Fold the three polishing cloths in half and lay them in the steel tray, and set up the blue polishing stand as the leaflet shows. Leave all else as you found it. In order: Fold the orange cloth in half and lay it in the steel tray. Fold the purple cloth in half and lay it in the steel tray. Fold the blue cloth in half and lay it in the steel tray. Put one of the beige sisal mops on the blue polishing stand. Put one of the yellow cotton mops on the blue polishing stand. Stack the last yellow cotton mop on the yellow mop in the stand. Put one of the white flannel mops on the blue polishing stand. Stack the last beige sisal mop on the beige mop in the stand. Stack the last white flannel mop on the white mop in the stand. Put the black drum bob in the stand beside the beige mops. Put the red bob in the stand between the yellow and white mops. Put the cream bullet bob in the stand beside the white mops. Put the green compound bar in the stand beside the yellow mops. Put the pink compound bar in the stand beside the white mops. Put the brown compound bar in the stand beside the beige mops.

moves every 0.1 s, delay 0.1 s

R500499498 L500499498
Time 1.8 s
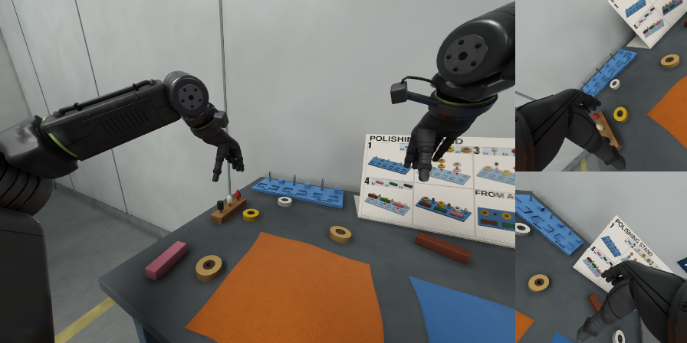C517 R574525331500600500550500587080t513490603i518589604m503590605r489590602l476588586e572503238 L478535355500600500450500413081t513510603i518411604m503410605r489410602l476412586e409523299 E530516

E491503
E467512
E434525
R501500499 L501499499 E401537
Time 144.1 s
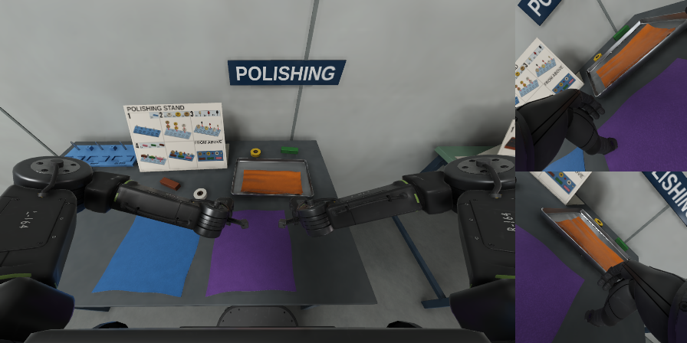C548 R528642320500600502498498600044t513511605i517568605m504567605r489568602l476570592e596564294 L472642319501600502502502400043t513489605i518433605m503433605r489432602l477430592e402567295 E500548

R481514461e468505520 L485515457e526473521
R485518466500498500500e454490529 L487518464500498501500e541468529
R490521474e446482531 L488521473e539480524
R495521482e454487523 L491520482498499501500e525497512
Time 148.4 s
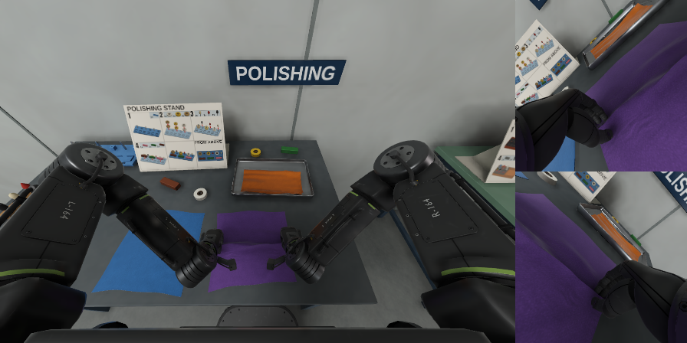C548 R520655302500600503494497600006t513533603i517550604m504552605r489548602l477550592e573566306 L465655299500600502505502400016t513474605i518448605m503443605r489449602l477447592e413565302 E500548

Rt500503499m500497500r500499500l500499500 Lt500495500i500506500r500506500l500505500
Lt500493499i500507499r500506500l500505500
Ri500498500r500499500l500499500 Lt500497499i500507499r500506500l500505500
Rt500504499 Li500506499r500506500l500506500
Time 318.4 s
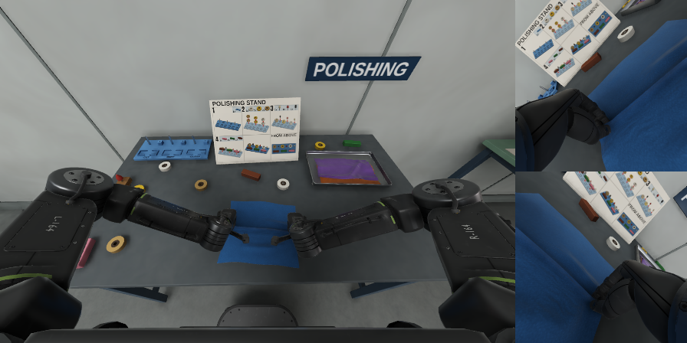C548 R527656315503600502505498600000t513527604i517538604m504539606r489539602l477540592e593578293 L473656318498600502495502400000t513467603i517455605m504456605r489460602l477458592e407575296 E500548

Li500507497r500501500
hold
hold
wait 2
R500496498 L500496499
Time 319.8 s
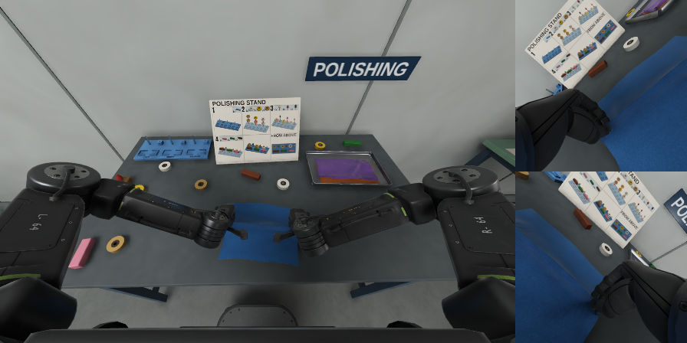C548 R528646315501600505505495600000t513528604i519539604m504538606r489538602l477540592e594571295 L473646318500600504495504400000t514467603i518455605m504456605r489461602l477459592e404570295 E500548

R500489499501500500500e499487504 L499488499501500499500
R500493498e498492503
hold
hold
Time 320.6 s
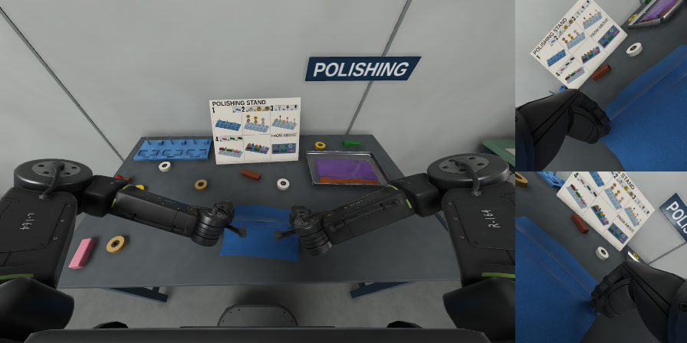C548 R528641315501600506505494600000t513528604i519539604m504538606r489538602l477540592e593565297 L473641318501600505495505400000t514466603i518455605m504456605r489461602l477459592e402568295 E500548

R501468510 L499469508e498478501
R501466515501499500500 L500466512501498500500e497477501
R501466520502499500500 L500466517503498500500
R501469523504499500500 L500469520504499500500
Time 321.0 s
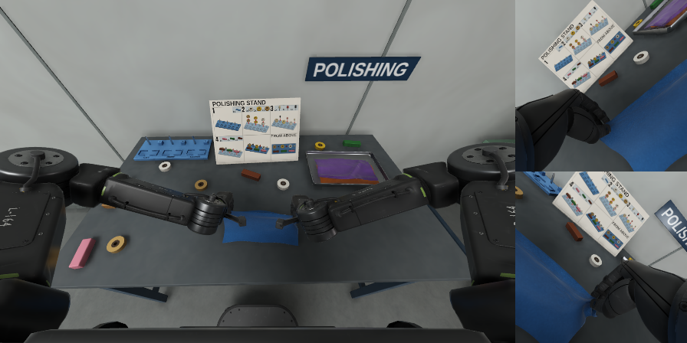C548 R528631319500600506504494600000t513528604i519539604m504538606r489538602l477540592e595558296 L473631321501600506496506400000t514466603i518455605m504456605r489461602l477459592e401561295 E500548

R501471526505499500500 L500471523505499500500
R502472528506499500500e502482497 L500472525506499500500
R502473529506499500500 L500473525506499500500
R502475526506499500500 L500476524505500500500
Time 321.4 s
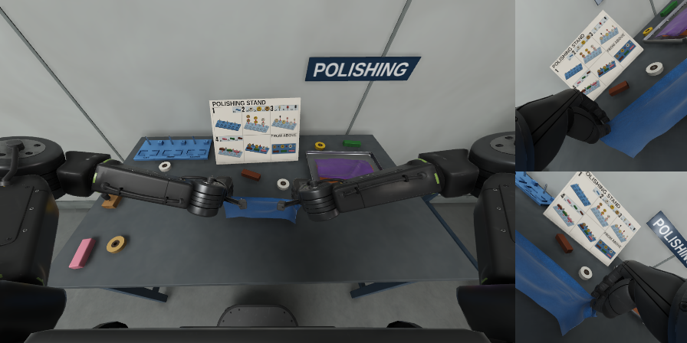C548 R528621328500599512503488599000t513528604i519539604m504538606r489538602l477540592e597551294 L473621330501599511498511401000t514466603i518455605m504456605r489461602l477459592e400555295 E500548

R501478523505499499500 L500479521504500500500e503486501
R501482519 L500482517504500500500e503488501
R501486515503500500500 L500486512
R501492508502500500500 L500492507502499500500
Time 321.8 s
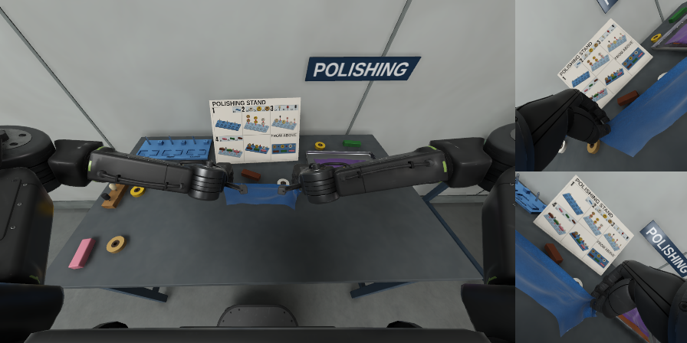C548 R528614337500599516502484599000t513528604i519539604m504538606r489538602l477540592e597546294 L473614337500599516498516401000t514466603i518455605m504456605r489461602l477459592e401551295 E500548

R501496503 L500496503
hold
hold
hold
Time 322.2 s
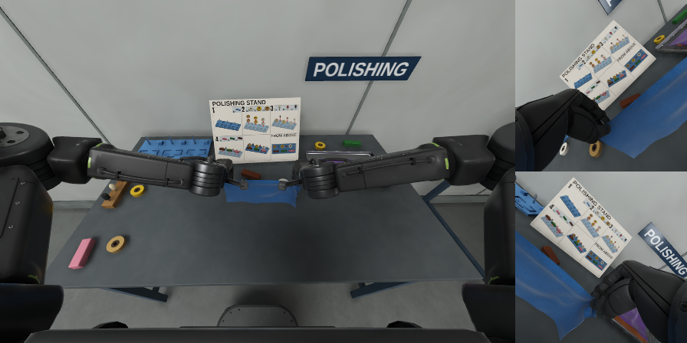C548 R528612338500598518502482598000t513528604i519539604m504538606r489538602l477540592e598546293 L473612339500599517498517401000t514466603i518455605m504456605r489461602l477459592e401549295 E500548

L499500499
B500499500
B500494500
B500486500
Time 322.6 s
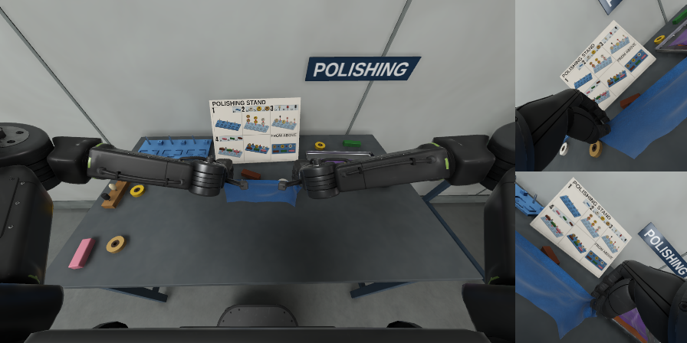C548 R529612338500598518502482598000t513528604i519539604m504538606r489538602l477540592e598546293 L473612339501599517498517401000t514466603i518455605m504456605r489461602l477459592e401550295 E500548

B500476500
B500467500
B499459500
B499452500
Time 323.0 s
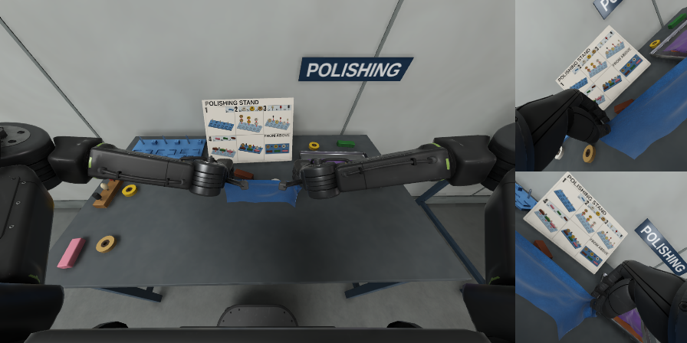C548 R529612338501598518502482598000t513528604i519539604m504538606r489538602l477540592e597546293 L474612339501599517498517401000t514466603i518455605m504456605r489461602l477459592e400550295 E500548

B500446500
B500441500
B499437500
B499435500
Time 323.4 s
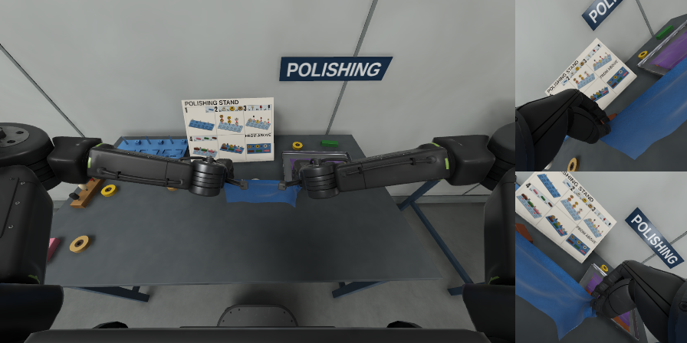C548 R529612338501598518502482598000t513528604i519539604m504538606r489538602l477540592e595546293 L473612339501599517498517401000t514466603i518455605m504456605r489461602l477459592e398550295 E500548

B499434500
B499434500
B500435500
B500438500
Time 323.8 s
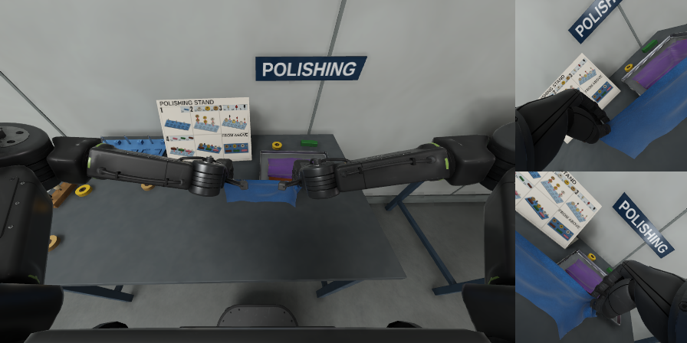C548 R528612338500598518502482598000t513528604i519539604m504538606r489538602l477540592e594546294 L473612339500599517498517401000t514466603i518455605m504456605r489461602l477459592e397550295 E500548

B499442500
B499448500
B500455500
B500462500
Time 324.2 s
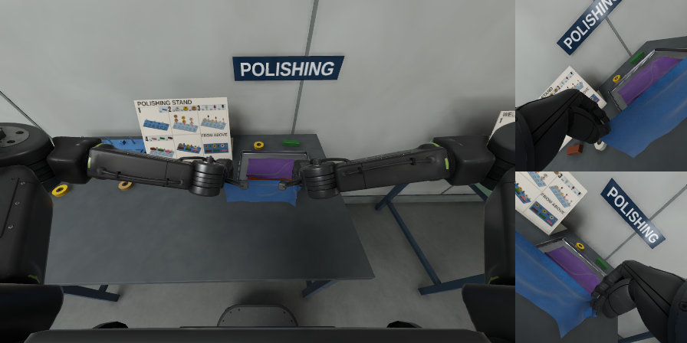C548 R528612338500598518502482598000t513528604i519539604m504538606r489538602l477540592e594546293 L473612339500599517498517401000t514466603i518455605m504456605r489461602l477459592e398550295 E500548

B499470500
B499479500
B500488500
hold
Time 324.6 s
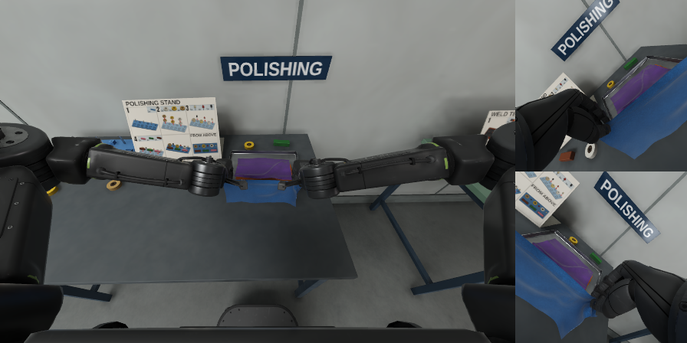C548 R528612338500598518502482598000t513528604i519539604m504538606r489538602l477540592e596546294 L473612339500599517498517401000t514466603i518455605m504456605r489461602l477459592e399550295 E500548

hold
hold
hold
hold
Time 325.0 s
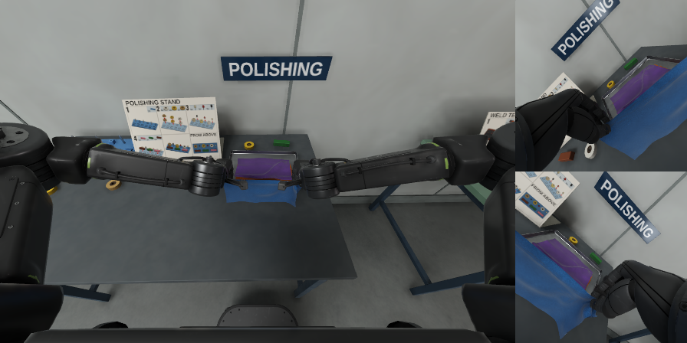C548 R529612338500598518502482598000t513528604i519539604m504538606r489538602l477540592e598546293 L473612339501599517499517401000t514466603i518455605m504456605r489461602l477459592e402550295 E500548

R501499499
hold
hold
R501500508501500500500 L500499508501500500500
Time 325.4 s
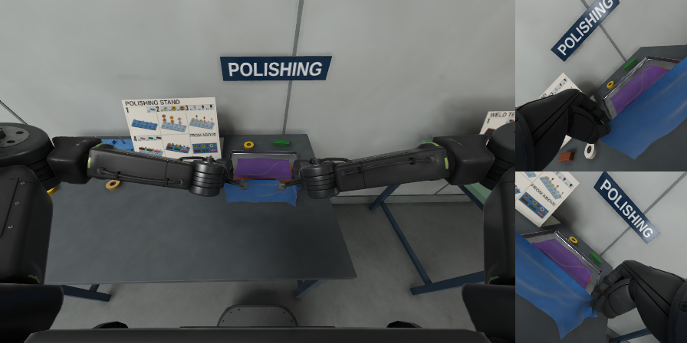C548 R528612338500598518502482598000t513528604i519539604m504538606r489538602l477540592e597546294 L473612339500599517498517401000t514466603i518455605m504456605r489461602l477459592e401550295 E500548

R502500519503500500500 L501499519503500500500
R504499532504500500500 L503499533505500500500
R504499542506500500500e492502506 L503499542506500500500e511502508
R504499547506500500500e490502508 L503498548507500500500e513502508
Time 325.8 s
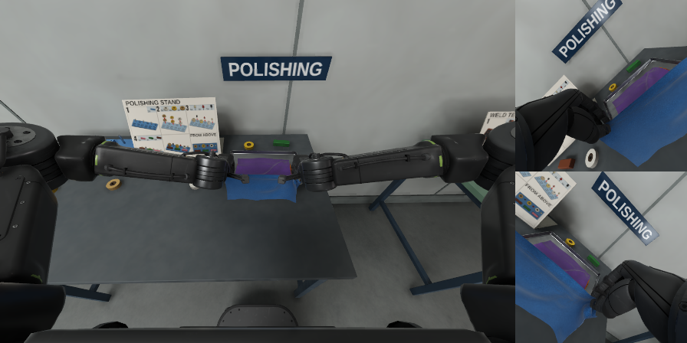C548 R529612346500598521502479598000t513528604i519539604m504538606r489538602l477540592e597546294 L474612347500598520499520402000t514466603i518455605m504456605r489461602l477459592e402550296 E500548

R504499549507500500500e488503509 L502498550507500500500e517503510
R504499549507499500500e487505509 L503498550507500500500e517504511
R504498550508500500500e486507510 L503498550508500500500e519508511
R504498549508500500500e485509511 L503499550508500500500e520508509
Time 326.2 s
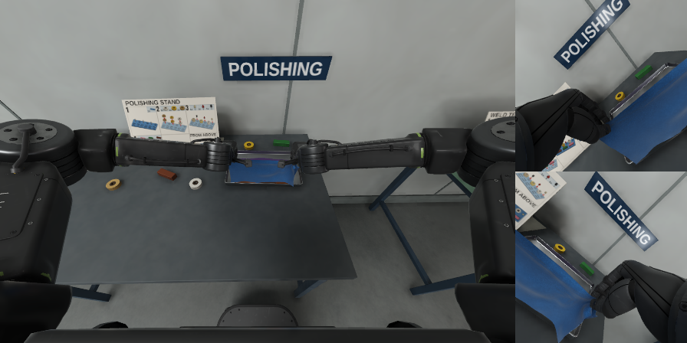C548 R530612363500596527502473596000t513528604i519539604m504538606r489538602l477540592e593547297 L475612364500596527499527404000t514466603i518455605m504456605r489461602l477459592e408551299 E500548

R505499549509500500500e482510512 L503499550509500499500e521510511
R504501549509500499500 L503500550509500499500e523511511
R504502550509500499500 L502502550509500500500
R503504549509500500500 L501504550509500500500
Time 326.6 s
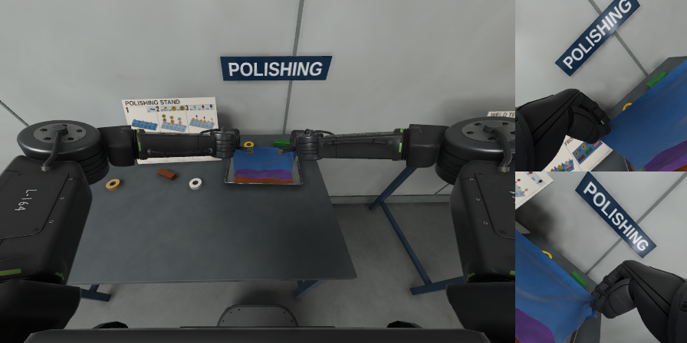C548 R531612381500593536502464593000t513528604i519539604m504538606r489538602l477540592e588549300 L476611382501593536499536407000t514466603i518455605m504456605r489461602l477459592e415553303 E500548

R503505549509500500500 L501506549509500500500
R503507545509500500500e472520512 L501507545509500500500e533518508
R502507540508500499500 L501507539509500500500
R502506531507500499500 L500506531508500500500
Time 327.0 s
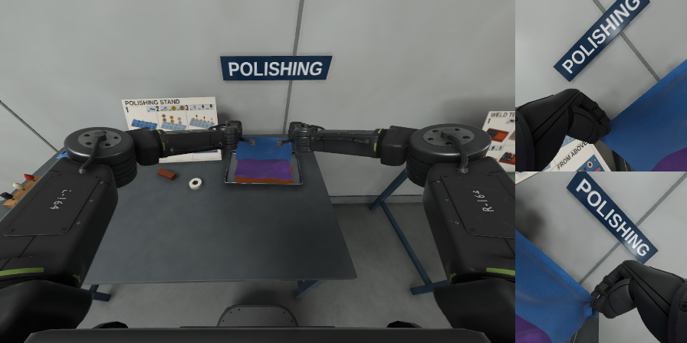C548 R531613398500590544502456590000t513528604i519539604m504538606r489538602l477540592e579555304 L477613399500590544499544410000t514466603i518455605m504456605r489461602l477459592e425559306 E500548

R501505523506500500500 L500504523506500500500
R501503513 L499503513
hold
hold
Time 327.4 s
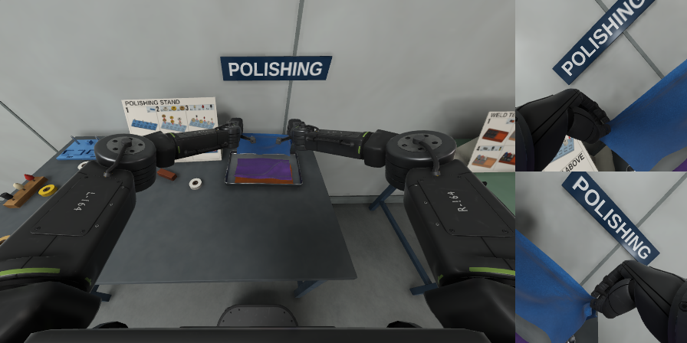C548 R531615406500587549502451587000t513528604i519539604m504538606r489538602l477540592e573560306 L477615407501587549499549413000t514466603i518455605m504456605r489461602l477459592e433563307 E500548

L499500498501500500500
hold
hold
hold
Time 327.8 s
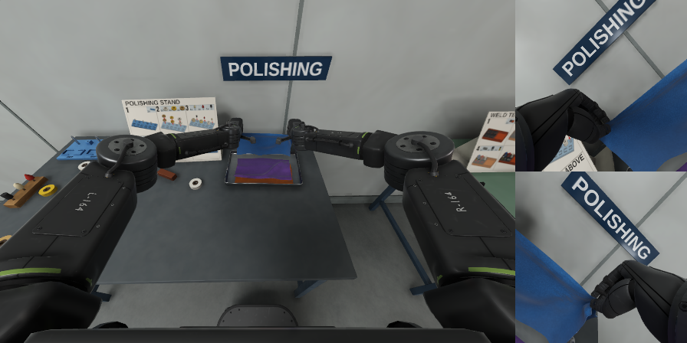C548 R532615406500587550502450587000t513528604i519539604m504538606r489538602l477540592e572560306 L477615407501587550499550413000t514466603i518455605m504456605r489461602l477459592e433564307 E500548

hold
hold
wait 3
R501504503 L499504502
R500508507 L498508505
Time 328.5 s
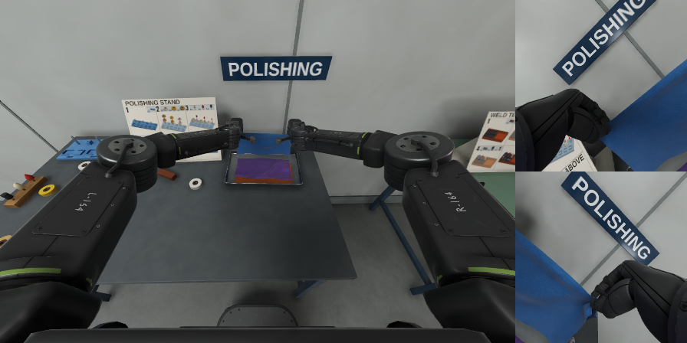C548 R532615406500587550502450587000t513528604i519539604m504538606r489538602l477540592e572560306 L477615407501587550499550413000t514466603i518455605m504456605r489461602l477459592e433564307 E500548

R500515511 L497515508
R500520511 L497519508
R500523503 L497523501
R500524492 L497524491
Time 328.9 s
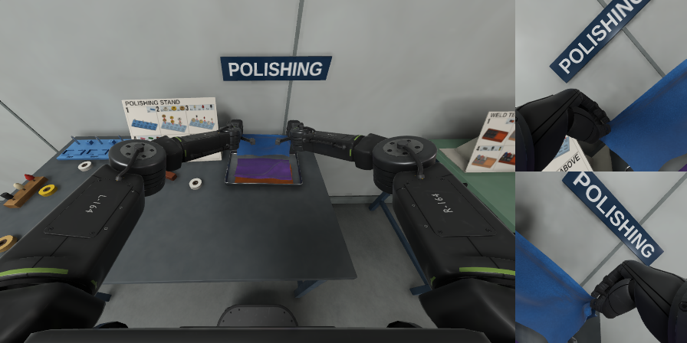C548 R531619410500587550502450587000t513528604i519539604m504538606r489538602l477540592e568564307 L476619410501587550499550413000t514466603i518455605m504456605r489461602l477459592e437568307 E500548

R500522481e506512497 L497523481
R500520475e512507495 L497521476
R500519473 L498519474
R501520473 L498520475e487507496
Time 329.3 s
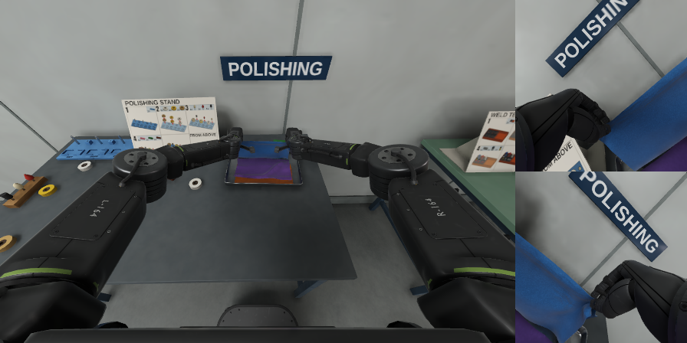C548 R531627406500587550502450587000t513528604i519539604m504538606r489538602l477540592e569568306 L476627406501587550499550414000t514466603i518455605m504456605r489461602l477459592e435572306 E500548

R501521474 L498522475
R501521475 L498522476
R501521476 L498522476
R500522475 L498521476
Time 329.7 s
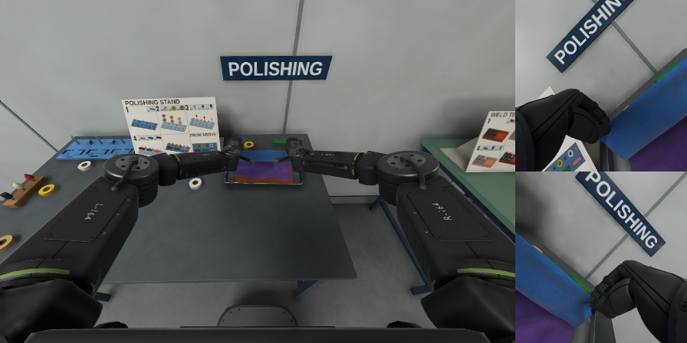C548 R531633398500587550502450587000t513528604i519539604m504538606r489538602l477540592e574571304 L476634398501586550499550414000t514466603i518455605m504456605r489461602l477459592e430574304 E500548

R500521475 L498521475
R500520474e507510494 L497520475
R500519474e505510495 L498519474
R500519473e506509494 L498518474
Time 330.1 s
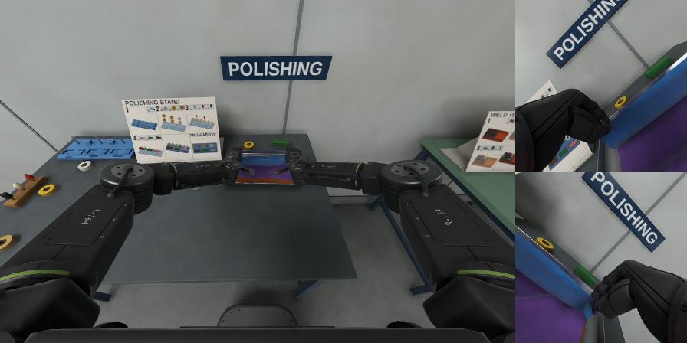C548 R531640390500587550502450587000t513528604i519539604m504538606r489538602l477540592e577575302 L476641390501586550499550414000t514466603i518455605m504456605r489461602l477459592e426578302 E500548

R500517475e506509494 L498516475
R500515477i498493497e505509495 L498514478
R501512481 L498511482
R501509485 L498508486
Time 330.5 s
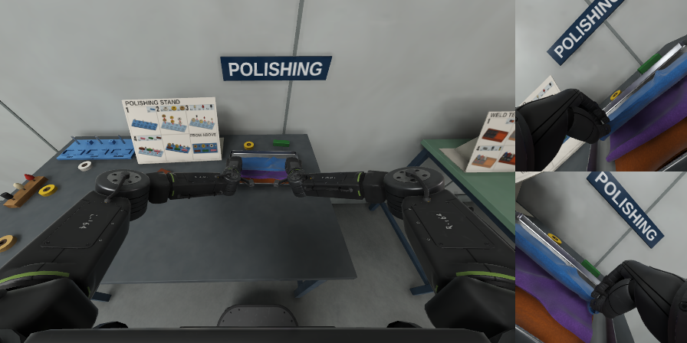C548 R531646382500587550502450587000t513529604i519539604m504538606r489538602l477540592e580578300 L475646382501586550499550414000t514466603i518455605m504456605r489461602l477459592e423582300 E500548

L499505491
hold
R500501497
hold
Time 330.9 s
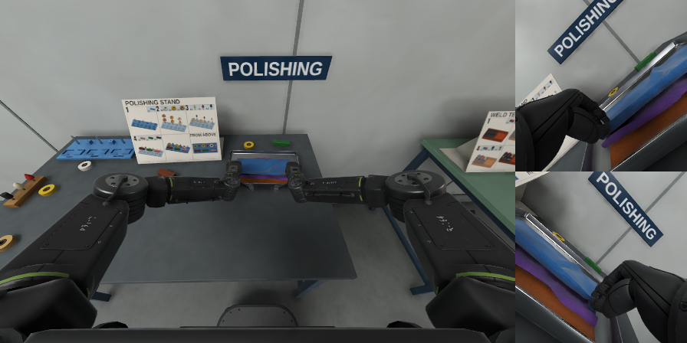C548 R531648378500587550502450587000t513529604i518539605m504538606r489538602l477540592e581579299 L475648379501587550499550413000t514466603i518455605m504456605r489461602l477459592e421583299 E500548

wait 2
Lt500492497i499507498
Rt500506498i499499499m499502499r500505500l499504500 Lt500497499i499503499m500498500r500495500l499496501
Rt500498500i500512502m499509499r499511500l498512501 Lt499506501i499494500m500492501r500489500l499490501
Rt499493500i500516501m499517500r500517500l500518500 Lt499512501i500489500m500488501r500483500l500485500
Rt499491501i500516500m500514501r500512500l500514500 Lt499513501i500488500m500489501l501485499
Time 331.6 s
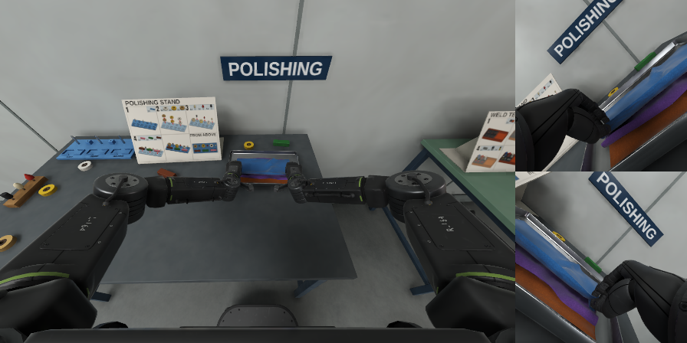C548 R531649378500587550502450587000t513530604i518542605m503541605r489543602l476544592e581579299 L475649379501587550499550413001t514467604i518454605m504453605r489456602l476455593e421583299 E500548

Rm500512501r501508500l501507499 Lt499508500l501491499
Ri500504500r500505500l501504499 Li500497500m500497500r500496500l501495500
Rm500503500r500503500 Ll500498500
R500499499
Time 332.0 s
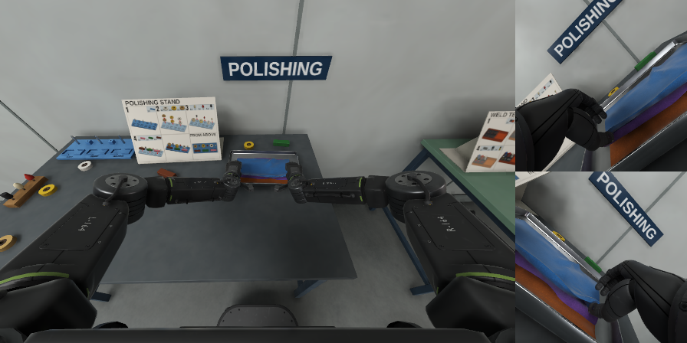C548 R531649378500587550502450587023t512521604i518558605m503557606r489556602l476557592e581579299 L475649379500587550499550413024t512479604i518442605m504442606r489443602l477441592e421583299 E500548

Rl500501500
R500498499 L500498499
R501494497498500500500 L499494497497500500500e499492503
R502490495495500500500 L497489495494500500500e495486504
R503484491492500500500 L495484492492500500500e491481504
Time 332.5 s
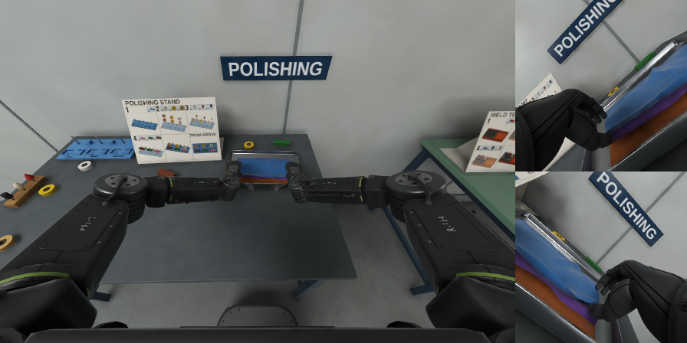C548 R531648378500587549502451587024t512520605i518558606m503558606r489558602l477560592e581579299 L475648379501587549499549413024t512479604i518442605m504442606r489442602l477440592e421582299 E500548

R504481487490500500500 L494481488491500500500
R504479483491500500500 L494479486491500500500
R505480481492500500500 L493480484492500500500
R504480481493500500500 L493480484492500501500
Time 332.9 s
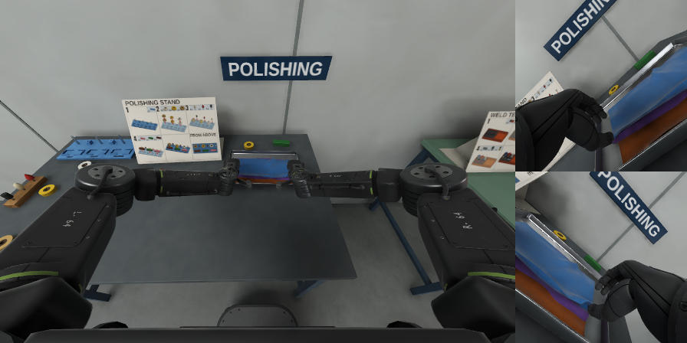C548 R532643374500591540502460591024t512520605i518558606m503558606r489558602l477560592e586572299 L473643375501591541499541409024t512479604i518442605m504442606r489442602l477440592e416576300 E500548

R504481481493500500500e512481497 L492481484493500501500
R505481481493500500500e511480497 L492481484493500500500
R505482481493500500500 L492482484493500500500
R504482482494500500500 L493482485494500500500
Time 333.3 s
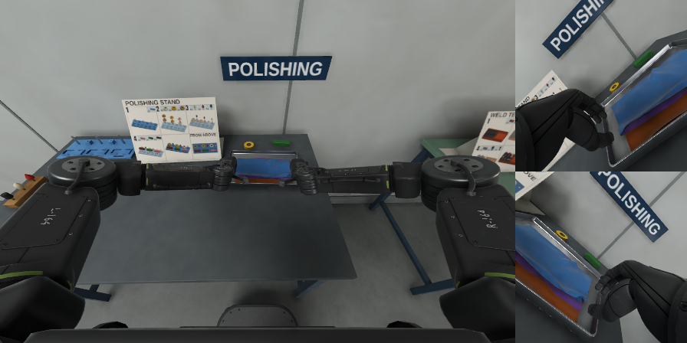C548 R534637367500594533502467594024t512520605i518558606m503558606r489558602l477560592e591566297 L471636370500595533499533405024t512479604i518442605m504442606r489442602l477440592e411569299 E500548

R504484484494500500500 L494484487495500500500e491483498
R503487487495500500500 L495487489495500500500
R502490490496500500500 L496490492
R501494493 L498494495
